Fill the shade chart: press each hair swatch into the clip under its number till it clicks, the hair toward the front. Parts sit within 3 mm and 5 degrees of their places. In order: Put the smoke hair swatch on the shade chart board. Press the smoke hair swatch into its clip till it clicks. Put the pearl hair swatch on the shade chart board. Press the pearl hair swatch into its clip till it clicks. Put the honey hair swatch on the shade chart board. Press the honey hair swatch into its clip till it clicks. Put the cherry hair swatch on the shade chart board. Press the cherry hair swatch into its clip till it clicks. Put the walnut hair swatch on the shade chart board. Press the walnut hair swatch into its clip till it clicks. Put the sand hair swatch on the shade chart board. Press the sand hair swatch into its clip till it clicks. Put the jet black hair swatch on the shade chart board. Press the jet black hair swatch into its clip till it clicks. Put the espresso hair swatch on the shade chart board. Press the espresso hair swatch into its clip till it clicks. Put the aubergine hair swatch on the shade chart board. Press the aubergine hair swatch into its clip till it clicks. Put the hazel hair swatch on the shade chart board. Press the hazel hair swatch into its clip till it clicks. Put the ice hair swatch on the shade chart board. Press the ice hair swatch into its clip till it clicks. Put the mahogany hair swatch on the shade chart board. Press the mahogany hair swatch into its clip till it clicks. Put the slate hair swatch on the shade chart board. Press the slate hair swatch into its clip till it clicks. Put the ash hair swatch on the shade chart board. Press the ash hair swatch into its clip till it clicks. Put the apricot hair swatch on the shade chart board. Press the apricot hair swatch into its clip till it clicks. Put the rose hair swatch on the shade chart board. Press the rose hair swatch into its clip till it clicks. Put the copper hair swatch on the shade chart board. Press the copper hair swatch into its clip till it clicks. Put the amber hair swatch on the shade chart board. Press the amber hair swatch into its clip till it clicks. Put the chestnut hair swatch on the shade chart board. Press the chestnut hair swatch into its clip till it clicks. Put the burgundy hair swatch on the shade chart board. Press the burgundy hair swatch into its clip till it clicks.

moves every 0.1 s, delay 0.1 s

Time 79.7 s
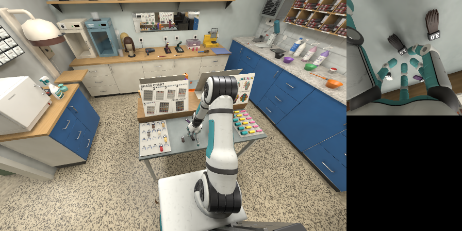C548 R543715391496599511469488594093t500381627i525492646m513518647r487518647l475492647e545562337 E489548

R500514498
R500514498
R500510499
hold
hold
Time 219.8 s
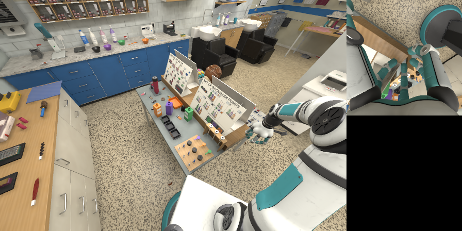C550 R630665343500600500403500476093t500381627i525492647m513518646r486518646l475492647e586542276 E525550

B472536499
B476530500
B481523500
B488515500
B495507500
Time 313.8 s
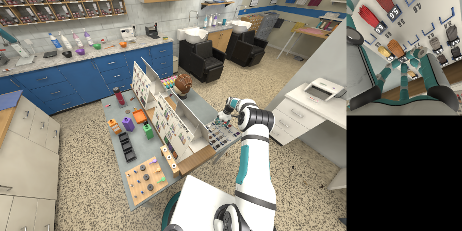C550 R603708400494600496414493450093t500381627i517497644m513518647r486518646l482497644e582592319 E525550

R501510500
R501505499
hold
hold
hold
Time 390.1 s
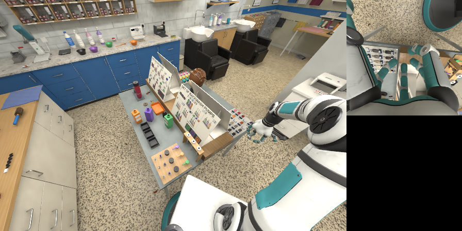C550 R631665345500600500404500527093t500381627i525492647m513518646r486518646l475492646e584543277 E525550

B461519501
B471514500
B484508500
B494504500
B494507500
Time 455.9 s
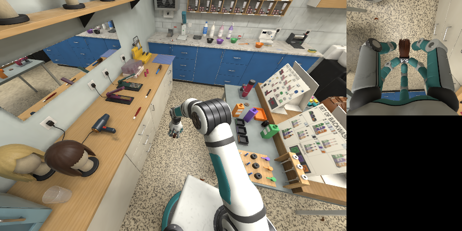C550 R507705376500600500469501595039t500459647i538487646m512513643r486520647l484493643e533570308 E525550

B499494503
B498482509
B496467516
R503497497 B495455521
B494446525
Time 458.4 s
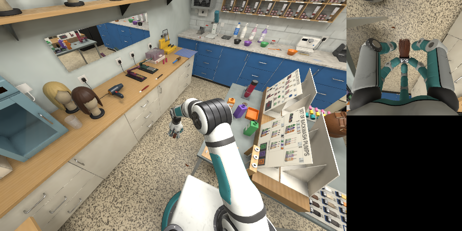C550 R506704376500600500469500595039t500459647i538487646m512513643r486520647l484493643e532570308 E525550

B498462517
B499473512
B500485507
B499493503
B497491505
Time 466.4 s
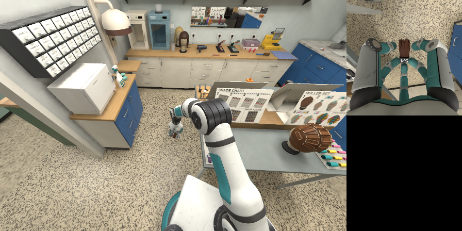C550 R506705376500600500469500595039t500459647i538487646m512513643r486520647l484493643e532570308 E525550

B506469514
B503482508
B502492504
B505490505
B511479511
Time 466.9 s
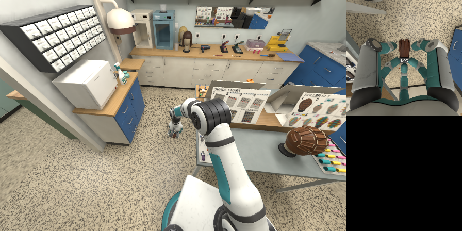C550 R506705376500600500469500595039t500459647i538487646m512513643r486520647l484493643e531570308 E525550

B517466517
B522455521
B526448525
B528446527
B528446527
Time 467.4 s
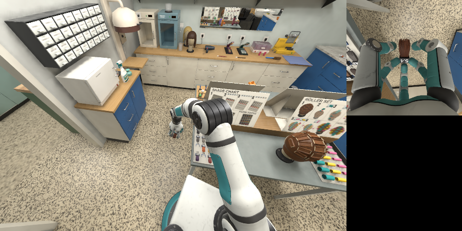C550 R507704376500600500469500595039t500459647i538487646m512513643r486520647l484493643e533569308 E525550

B527443520
B525448518
B520464518
B513479515
B505493510
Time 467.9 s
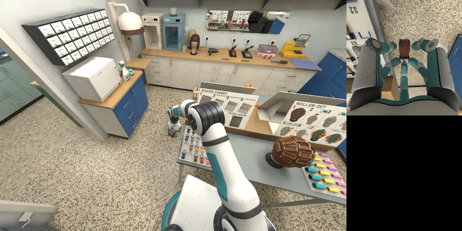C550 R500707382500600499469501595039t500459647i538487646m512513643r486520647l484493643e524577316 E525550

B499497508
B500488509
B505474514
B511460519
B516450522
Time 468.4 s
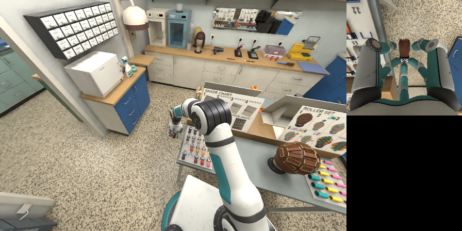C550 R507705376501600500469500595039t500459647i538487646m512513643r486520647l484493643e534570308 E525550

B519443525
B519440526
B518442527
B517447525
B515454522
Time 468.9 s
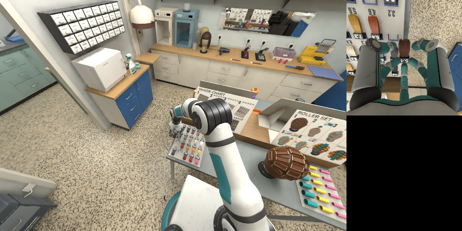C550 R506705376500600500469500595039t500459647i538487646m512513643r486520647l484493643e532570308 E525550

B511464517
B507476511
B503489505
hold
hold
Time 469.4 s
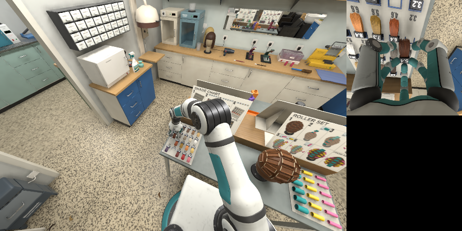C550 R505705376500600500469500595039t500459647i538487646m512513643r486520647l484493643e531570308 E525550

hold
hold
hold
hold
hold
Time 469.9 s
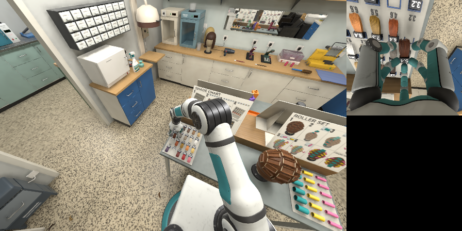C550 R506705376500600500469500595039t500459647i538487646m512513643r486520647l484493643e532570308 E525550

R496494499
R490491499500501500500
R479495499500503500500
R469504499500505500500
R463515499500506500500
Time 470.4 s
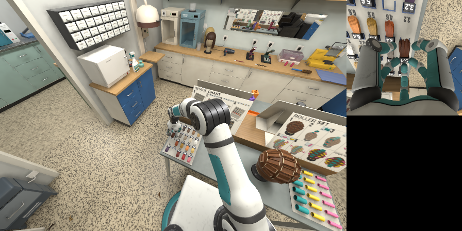C550 R501703376500600500471500596039t500459647i538487646m512513643r486520647l484493643e530570307 E525550

R465523500501507500500
R476522499501505500500
R488517499500503501500
R496510499
R499504499
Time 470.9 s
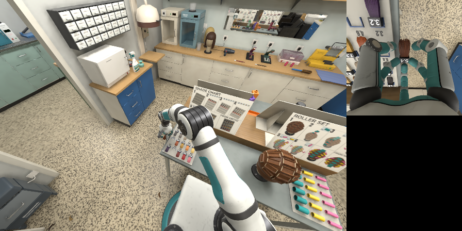C550 R487713376500600500480501598039t500459647i538487646m512513643r486520647l484493643e522580310 E525550

R500501498
hold
hold
hold
hold
R505493497
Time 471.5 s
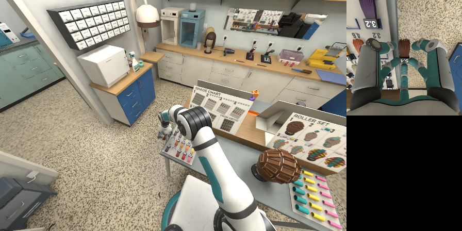C550 R486715376500600500481500598039t500459647i538487646m512513643r486520647l484493643e521582310 E525550

R512488494
R523490490
R532497486
R530503487
R521506491
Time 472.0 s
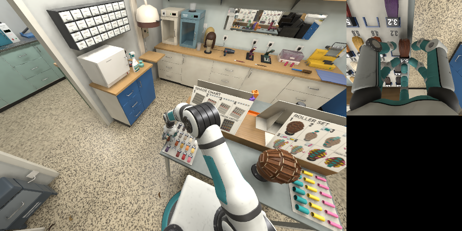C550 R497712372500600500481500598039t500459647i538487646m512513643r486520647l484493643e526575309 E525550

R510506495
R504503497
hold
R501499499
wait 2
R500499499
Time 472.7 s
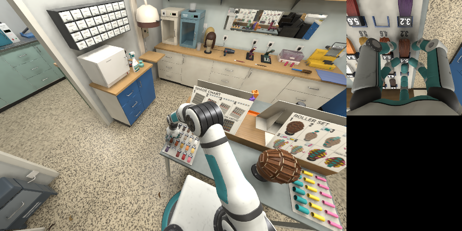C550 R501714370500600500481500598039t500459647i538487646m512513643r486520647l484493643e528574309 E525550

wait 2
R500504499
R500509499
R500508499
R500504499
hold
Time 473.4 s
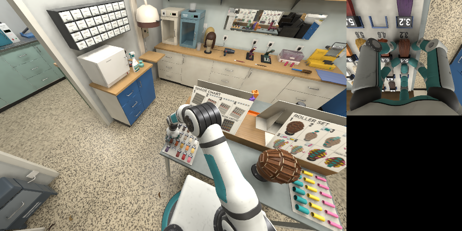C550 R501718370500600499481501598039t500459647i538487646m512513643r486520647l484493643e527576310 E525550

hold
R500499499
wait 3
Rm504505499l494498499
hold
Rm504505499l494498499
Rm504507500l492498500
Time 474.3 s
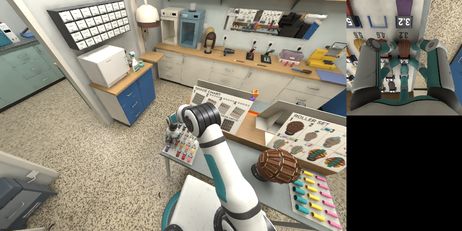C550 R501718370500600500481500598041t500459647i538487646m514516642r486520647l481492642e527577310 E525550

R501499499m502505503l494499503
Rm500502503l498501503
Rl502503502
Rm499499501l502504501
Rl501504502
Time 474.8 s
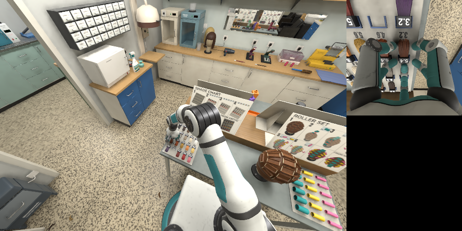C550 R501718370500600500481500598046t500459647i538487646m517522645r486520647l477491644e527577310 E525550

Rm500500501l498502503
Rl496499502
Rl493495501
R501498498l492491501
R501491499l493489500
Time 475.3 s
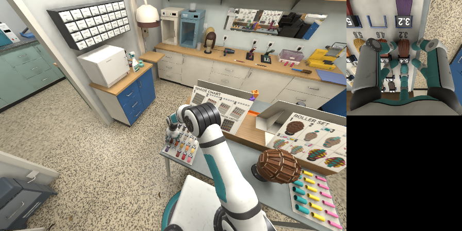C550 R501718371500600500481500598045t500459647i538487646m516521646r486520647l476494645e527577310 E525550

R501485498l492488501
R499484494l495493501
R496488488l501503501
R493495486l505508500
R493502486m499500501l505508500
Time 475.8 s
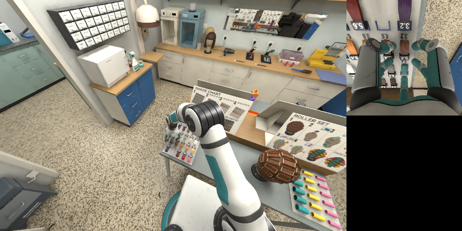C550 R500712368500600500481500598045t500459647i538487646m516521646r486520647l470485647e528572308 E525550

R497506492
R501508498
R502508502l501501500
R502507502
R502508501r498504503
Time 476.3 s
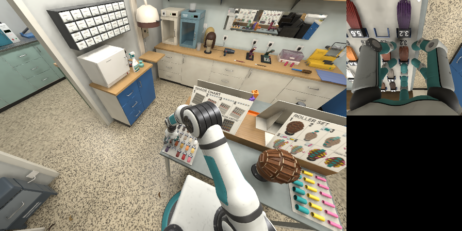C550 R498715366500600500481500598043t500459647i538487646m516521647r487517644l474491646e526573308 E525550

R502509500r496507504
Rr495509505
Rr494513506
Rr493515506
Rr494516506
Rr495515506
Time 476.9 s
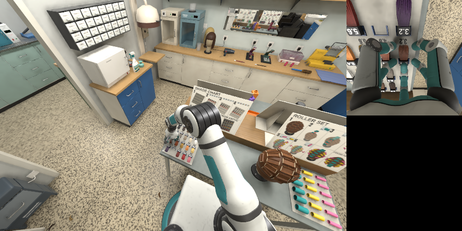C550 R499717367500600501481499598041t500459647i538487646m516521647r489514642l475492646e526574309 E525550

R500500497r496513505
R500495496r497512505
R499490497r498509504
R500486498r499502503
R500486498r499497502
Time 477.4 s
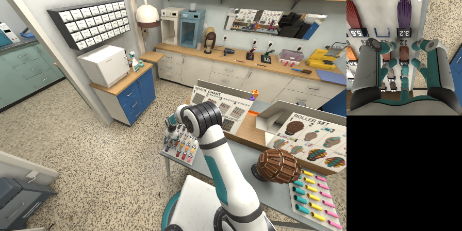C550 R499715366500600500481500598048t500459647i538487646m516521647r486525645l475492646e526573307 E525550

R501489498r499495501
R501494498r500496500
R500497499
hold
Rr500499500
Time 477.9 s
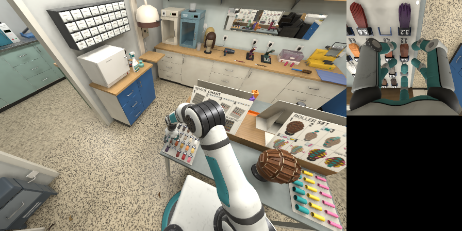C550 R499710366500600500481500598046t500459647i538487646m516521647r485521647l475492646e527570306 E525550

R501499499t500511499i511497500m496494500r504494500l506502500
Rt500509503i513496501
Rt500509503i513496501m496494500r504494500l506502500
Rt500509502i512496500m496494500r504494500l507502500
Rt500513500m496494500r504494500l507502500
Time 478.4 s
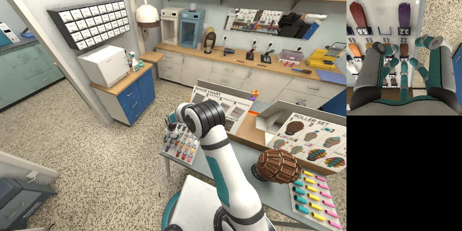C550 R499710366500600500481500598032t500468649i550484647m512516647r489516647l480493647e527570306 E525550

Rt500515498m496495500l507502500
Rt500513497l505502500
hold
hold
Ri501500500
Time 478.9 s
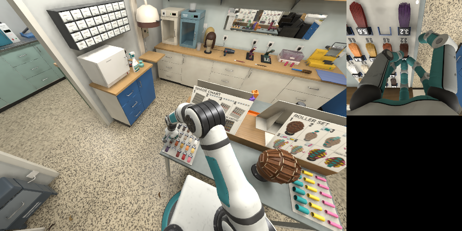C550 R499710366500600500481500598010t500487647i557481647m508511647r493510647l488496647e527570306 E525550

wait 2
R506495497501500500500
R514491496
R527489495502499500500
R539489493503499500500
R546487492503499500500
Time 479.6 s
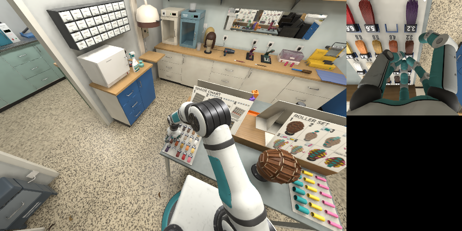C550 R505708365500600501480499598009t500487647i558481647m508510647r493510647l488496647e531566304 E525550

R550485492504498500500
R551484493504498499500
R551483494504498499500
R550482495505498500500
R550481496505498500500
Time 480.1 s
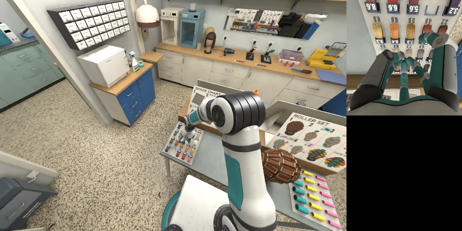C550 R531700362500600508477492597009t500487647i558481647m508510647r493510647l488496647e545555299 E525550

R550479496505498499500
R550479496505498499500
R549479496505498499500
R549478496505498499500
R549478497506497499500
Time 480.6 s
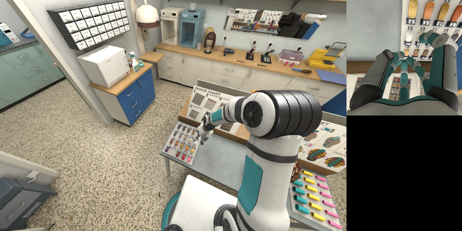C550 R558690361499598518473482595009t500487647i558481647m508510647r493510647l488496647e558546289 E525550

R549479496506497499500
R549479496506498499500
R549479496506498499500
R550479496506498499500
R550479495505497498500
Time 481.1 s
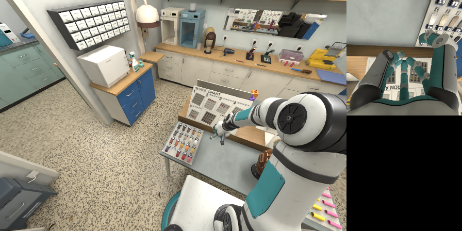C550 R584678361499596529468472591009t500487647i558481647m508510647r493510647l488496647e569540279 E525550

R550480494505497498500
R550481494506498499500
R550481494506498499500
R551482493505498499500
R551483492505498499500
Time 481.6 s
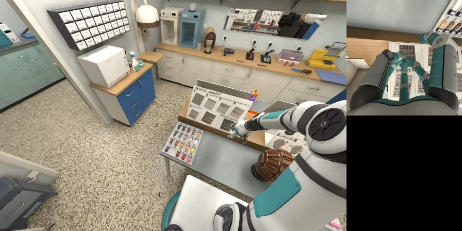C550 R611668359499592539464463586009t500487647i558481647m508510647r493510647l488496647e576538271 E525550

R550485492505498498500
R550485491505498498500
R551486490505498499500
R552487489505498499500
R551489489505499499500
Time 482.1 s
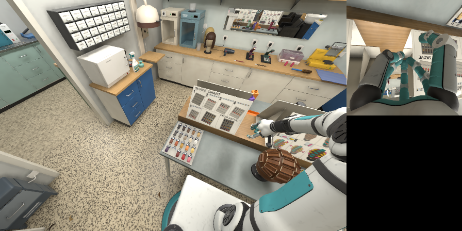C550 R639659355498588547459456580009t500487647i558481647m508510647r493510647l488496647e586539268 E525550

R551490488504499499500
R551492487503499499500
R551494486503499499500
R551496485
R551498483501500499500
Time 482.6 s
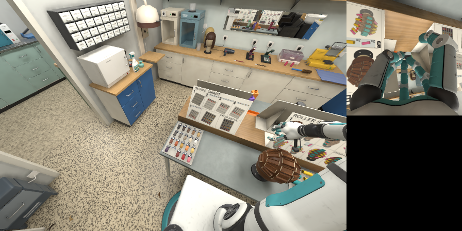C550 R667655349498585553457451576009t500487647i558481647m508510647r493510647l488496647e599545267 E525550

R549502482
R547508479
R544514477
R537524476
R528533475
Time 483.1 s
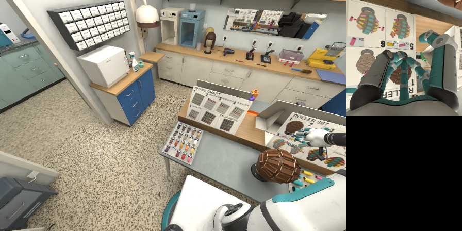C550 R693658340498584554456451575009t500487647i558481647m508510647r493510647l488496647e614556266 E525550

R517540476
R508545478
R501548481
R496549484
R494547488
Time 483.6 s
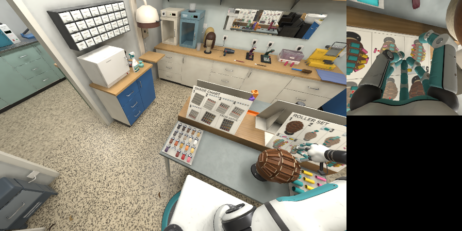C550 R702681328498584554456451575009t500487647i558481647m508510647r493510647l488496647e626569265 E525550

R494544492
R496533495
R498522497
R499511499
R498505499
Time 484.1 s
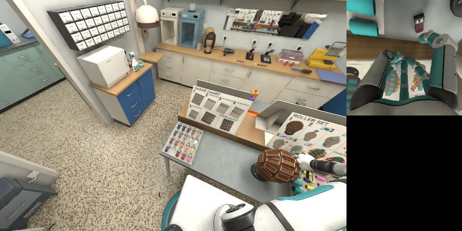C550 R701702324498584554456451575009t500487647i558481647m508510647r493510647l488496647e632579265 E525550

hold
hold
R499499500
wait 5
R498498500
hold
hold
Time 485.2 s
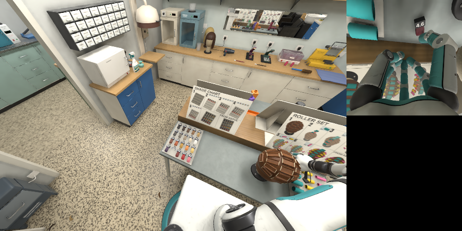C550 R700703324498584554456451576009t500487647i558481647m508510647r493510647l488496647e632580265 E525550

hold
R496511500502503499500
R494523500502505498500
R494524500502504498500
R496517500502503498500
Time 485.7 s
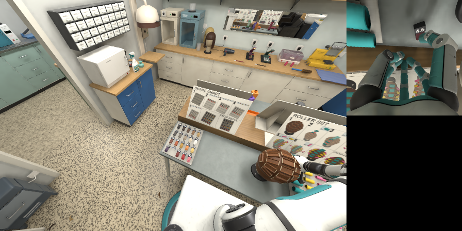C550 R699710324502583555459450576009t500487647i558481647m508510647r493510647l488496647e633581266 E525550

R497509498
R498503495499500499500
R498501490498500500500i503496500r500500499
R498501484497499500500i506491500
R498501480497498500500i508488500
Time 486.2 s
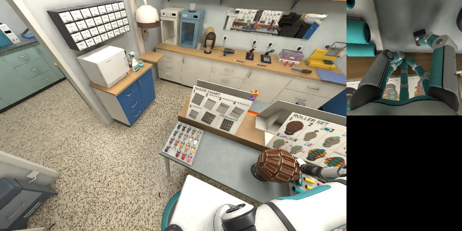C550 R699713321504584555460451577009t500487647i556485646m508510647r493510647l488496647e634583266 E525550

R496501479496498500500i509486500
R494502479496498499500i510485499
R493502479496498499500i512486499
R491503479496498500500i513487498
R490503480496498500500i513489499
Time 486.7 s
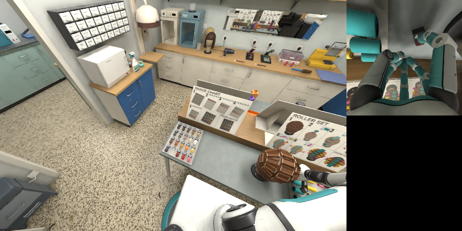C550 R697713311502587549458457579010t500487647i556479646m508510647r492510647l488496647e634580262 E525550

R489503480497498499500i513492499
R489503480498499499500
R488504480498499499500
R488503480i511492499
R489503480
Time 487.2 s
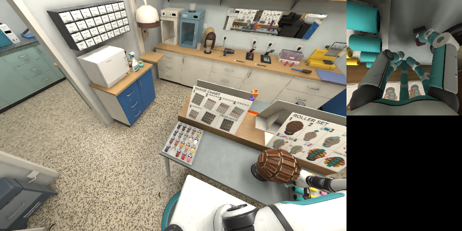C550 R692713301501590544456461581010t500487647i559479646m508510647r492510647l488496647e633576258 E525550

R489503479501499500500
R489503480
R488502480
R487502480
R487503481
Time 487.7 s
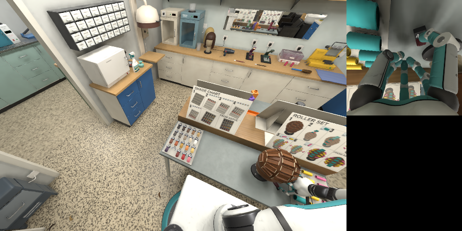C550 R687713291501590544456460581010t500487647i559479645m508510647r492510647l488496647e632573253 E525550

R487503482500499499500
R487503482
R487502481
R486502481501499500500
R486502482
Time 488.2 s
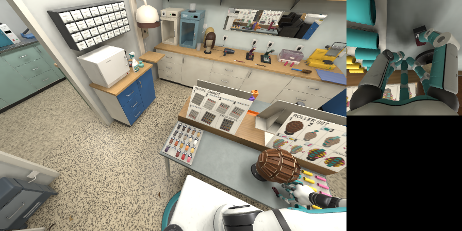C550 R681713281500590544455461580010t500487647i559479645m508510647r492510647l488496647e631569248 E525550

R487502482i511492499
R488503485i511492499
R491501489500499499500
R494495494
R497488497
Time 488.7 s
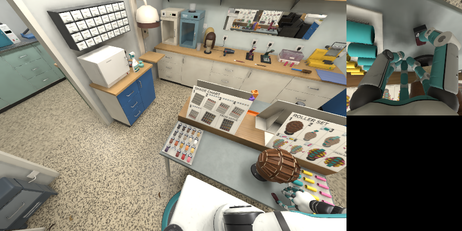C550 R676713274499590544455461580010t500487647i562476645m508510647r492510647l488496647e629567243 E525550

R499484499i507496499
R499484500
R499488500
R499493500
hold
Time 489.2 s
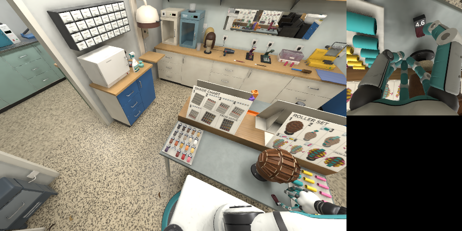C550 R676707273500590544454461580010t500487647i571470644m508510647r492510647l488496647e626562243 E525550

hold
R499499500
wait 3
Rt500490499i487508502m504506500r496506500l493498500
Ri489509502
Rt500490500i490509503r496506500
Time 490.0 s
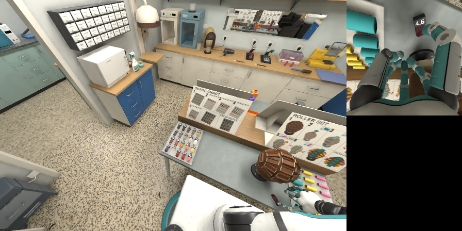C550 R676706273500590544454461580016t500483646i566474645m509512647r491513646l486495647e625562243 E525550

Ri491506503m504506500r496505500l494498500
Ri491504502m504506500r496505500l494498500
Ri489504501m504506499r496505499l494498499
Ri489504501m504505499r496505499l496498500
Ri489504500m504505499r495506500
